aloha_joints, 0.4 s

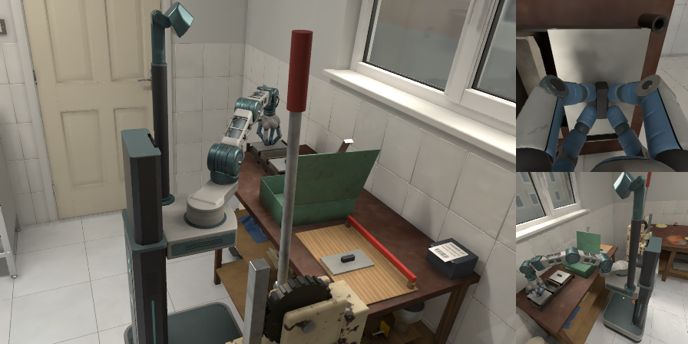R joints -46 -1 52 46 5 72 -3, 566 522 103, 14 10 -99, 70 70 17, 23, tips 0 -20 156, 21 0 156, 0 21 156, -21 0 156. Torso joints 580. Base. Camera -342 -1219 915, 40 80 -45, 91 -41 8
[-0.809, -0.014, 0.905, 0.805, 0.094, 1.261, -0.049, 0.14, 0.000, -0.020, 0.156, 0.021, 0.000, 0.156, 0.000, 0.021, 0.156, -0.021, 0.000, 0.156, 0.580, 0.000, 0.000, 0.000]

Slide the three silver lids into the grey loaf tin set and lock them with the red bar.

[-0.811, -0.015, 0.907, 0.799, 0.140, 1.240, -0.093, 0.05, 0.000, -0.009, 0.150, 0.004, -0.003, 0.148, 0.000, 0.003, 0.146, -0.004, -0.003, 0.147, 0.580, 0.000, 0.000, -0.001]
